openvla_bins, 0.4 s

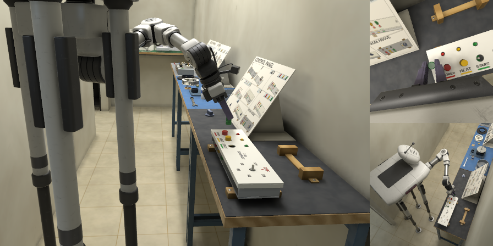R 148 -28 1013, 47 84 29, 0 32 -95, 17. Base. Camera 405, 3 -95 -32

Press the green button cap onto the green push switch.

124 152 59 126 166 140 0 128 128 128
